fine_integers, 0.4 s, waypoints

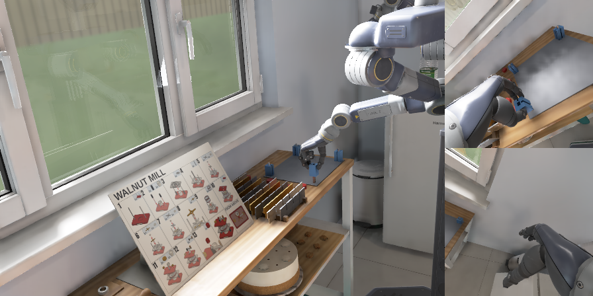R 460 -374 422, 0 0 -100, 100 0 0, 96, tips 15 -12 123, 21 106 124, 4 106 125, -13 107 122, -28 104 102. L 377 99 75, 2 -1 -100, -97 -24 -2, 21, tips 15 -29 124, 24 -65 125, 6 -65 125, -10 -43 56, -22 -42 51. Base. Camera -590 1290 706, 74 -59 -33, -65 -75 -10
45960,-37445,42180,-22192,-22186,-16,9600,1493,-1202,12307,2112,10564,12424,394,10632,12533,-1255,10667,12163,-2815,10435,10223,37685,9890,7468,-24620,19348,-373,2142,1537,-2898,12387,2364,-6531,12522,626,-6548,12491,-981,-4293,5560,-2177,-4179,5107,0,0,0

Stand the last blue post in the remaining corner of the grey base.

45971,-37370,42189,-22202,-22196,-17,9600,1492,-1200,12307,2112,10562,12425,393,10631,12533,-1256,10666,12164,-2815,10434,10224,37685,9890,4868,-24635,19386,-231,703,1640,-4036,12079,2319,-5904,12312,555,-6032,12285,-996,-4274,5559,-2118,-4094,5180,-22,48,1
